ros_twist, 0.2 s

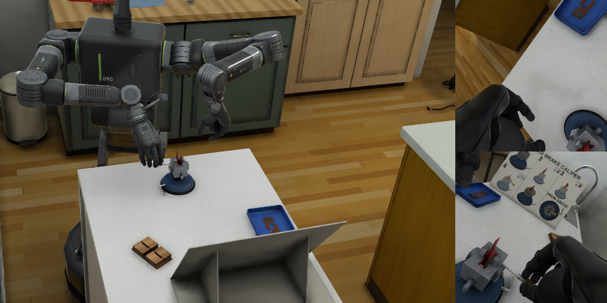R 415 180 105, 9 22 -97, 88 44 18, 4, tips 16 36 125, 21 55 125, 3 56 125, -12 50 122, -28 52 110. L 357 330 185, -6 -49 -87, 21 -86 47, 18, tips 15 -24 124, 15 -70 126, 7 -44 74, -10 -40 66, -21 -39 59. Base. Camera 2086 356 1339, -82 2 -57, -3 100 8

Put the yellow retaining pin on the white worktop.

right_twist: {linear: {x: 0.002, y: -0.005, z: 0.009}, angular: {x: 0.20, y: 0.05, z: 0.15}}
right_gripper: {position: 0.000}
right_thumb: {thumb_x: 0.000, thumb_y: 0.000, thumb_z: 0.000}
right_index: {index_x: 0.000, index_y: 0.000, index_z: 0.000}
right_middle: {middle_x: 0.000, middle_y: 0.000, middle_z: 0.000}
right_ring: {ring_x: 0.000, ring_y: 0.000, ring_z: 0.000}
right_little: {little_x: 0.000, little_y: 0.000, little_z: 0.000}
left_twist: {linear: {x: 0.002, y: -0.006, z: 0.001}, angular: {x: 0.00, y: 0.00, z: 0.00}}
left_gripper: {position: 0.018}
left_thumb: {thumb_x: 0.000, thumb_y: 0.000, thumb_z: 0.000}
left_index: {index_x: 0.000, index_y: 0.000, index_z: 0.000}
left_middle: {middle_x: 0.000, middle_y: 0.000, middle_z: 0.000}
left_ring: {ring_x: 0.000, ring_y: 0.000, ring_z: 0.000}
left_little: {little_x: 0.000, little_y: 0.000, little_z: 0.000}
cmd_vel: {linear: {x: 0.000, y: 0.000}, angular: {z: 0.00}}
